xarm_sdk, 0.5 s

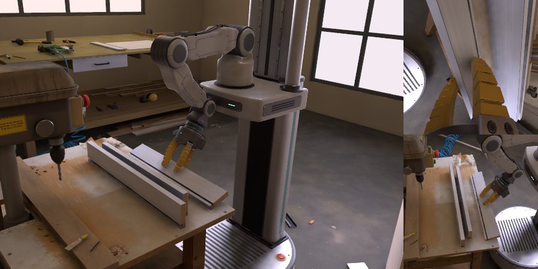R 377 39 27, 60 7 -79, 79 3 61, 46. Camera 1085 956 599, -63 -69 -36, -75 66 3
arm.set_servo_cartesian([377.0, 38.6, 27.4, 142.6, -2.1, 94.1])
arm.set_gripper_position(388)

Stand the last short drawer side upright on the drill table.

arm.set_servo_cartesian([378.5, 41.0, 48.7, 143.6, -3.4, 92.4])
arm.set_gripper_position(228)
